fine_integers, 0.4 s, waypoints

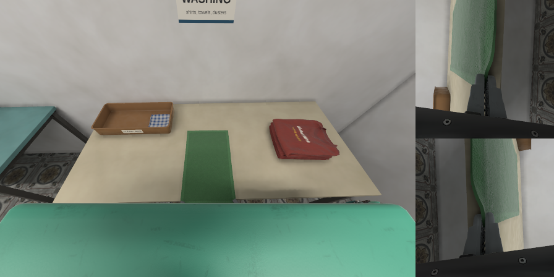R 270 -146 807, 84 44 -31, 28 13 95, 3. L 259 136 807, 88 -37 -31, -29 11 -95, 3. Base. Head 0 55. Camera 124 0 1606, 57 0 -82, 0 -100 0
26974,-14565,80680,11251,18276,13388,275,25911,13601,80687,-11884,17597,-12890,281,0,0,0,13,9579

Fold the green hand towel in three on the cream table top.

27949,-14552,83837,12922,19607,12653,48,26830,13684,83749,-13570,18953,-12096,46,-6,17,1,13,9572
